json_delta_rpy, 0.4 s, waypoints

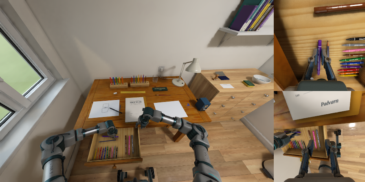R 473 -48 181, 3 25 -97, -10 -96 -26, 36. L 466 187 24, -1 1 -100, -100 10 1, 10. Base. Camera 142 -5 926, 71 -5 -70, -7 -100 0

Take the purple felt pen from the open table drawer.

{"right": {"position": {"x": 4.5, "y": 7.7, "z": 2.0}}, "left": {"position": {"x": -10.0, "y": 0.7, "z": 70.0}, "rotation": {"roll": 0.0, "pitch": -0.1, "yaw": 0.0}, "grip": 0.00}, "base": {"forward": 0.4, "left": 0.0, "turn_left": 0.0}}
